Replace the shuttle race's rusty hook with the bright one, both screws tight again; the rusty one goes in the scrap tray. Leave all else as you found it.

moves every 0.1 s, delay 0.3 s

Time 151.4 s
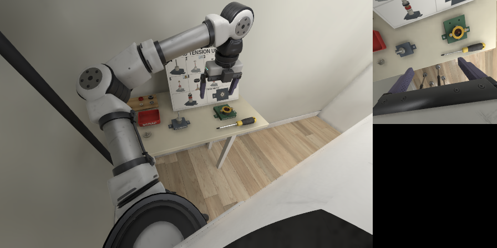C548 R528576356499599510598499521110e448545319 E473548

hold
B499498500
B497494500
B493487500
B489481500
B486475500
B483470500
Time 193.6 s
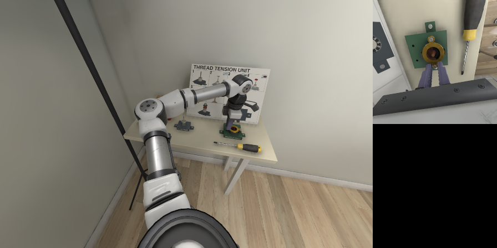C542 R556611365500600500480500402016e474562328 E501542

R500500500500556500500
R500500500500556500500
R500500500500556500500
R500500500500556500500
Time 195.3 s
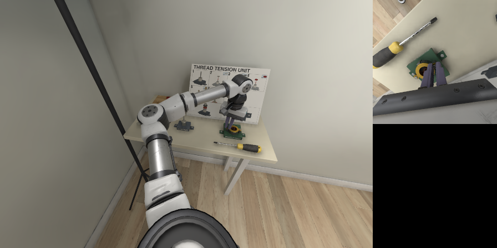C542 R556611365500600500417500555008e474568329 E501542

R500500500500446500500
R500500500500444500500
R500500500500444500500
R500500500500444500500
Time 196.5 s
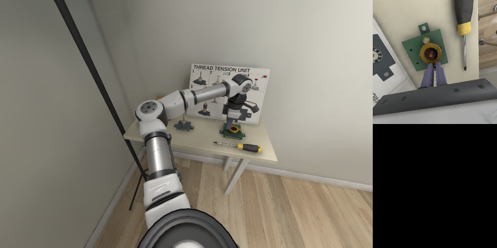C542 R556611365500600500483500401008e474563328 E501542

R500500500500444501500
R500500499500444500500
R500500499500444500500
R500500499500444500500
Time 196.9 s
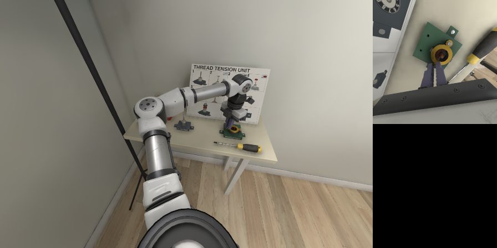C542 R556611365500600500561500421008e474560328 E501542

R500500499500444500500
R500500499500444500500
R500500499499444500500
R501500499499444500500e502492498
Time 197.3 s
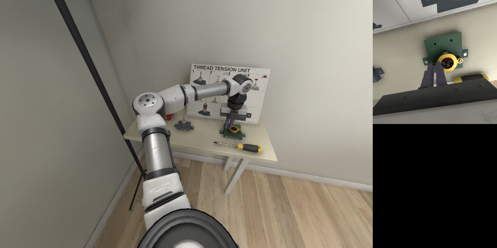C542 R556611365500600500600500491008e474555327 E501542

R501500499500444500500
R501500499500444500500
R501500499500444500500
R501500500499448500500
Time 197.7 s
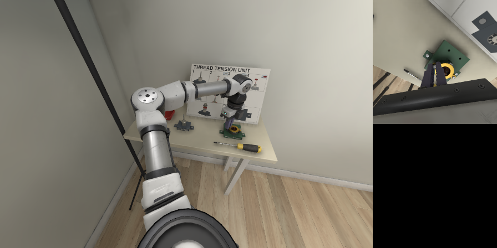C542 R556610365500600500574500567008e474551326 E501542

R501500500499467500500
hold
hold
hold
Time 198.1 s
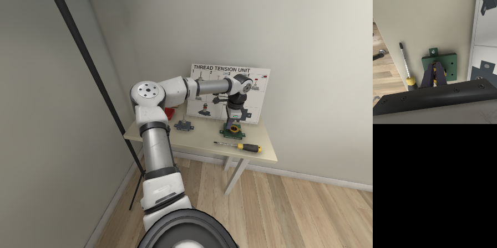C542 R556613368500600500503500600008e475548328 E501542

R501500500500500500510
R501500500500500500508
hold
hold
hold
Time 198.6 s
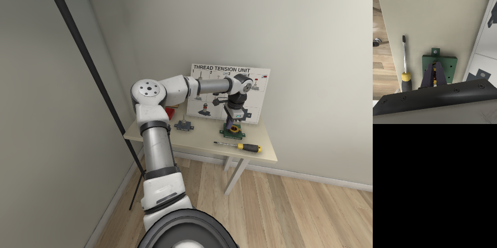C542 R556613368499600500491500600008e475547327 E501542

hold
R499500500500513499500
R500500500500535499500
R500500500500550500500
